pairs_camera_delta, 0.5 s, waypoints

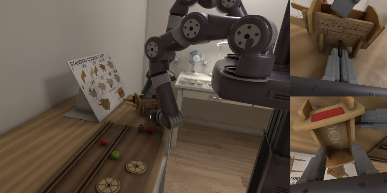R 8 -12 1017, -45 88 16, 32 33 -89, 53. L 36 83 981, -32 -3 95, 95 -5 32, 7. Base. Camera 432, 7 -94 -33

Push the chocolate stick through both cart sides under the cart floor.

R: position x=+0 y=+4 z=+6 rotation rx=+0.6 ry=+0.2 rz=-0.2 | L: position x=+0 y=+1 z=-2 rotation rx=-0.5 ry=+0.6 rz=+0.4 grip=-2 | base forward=+0 left=+0 turn_left=+0.0
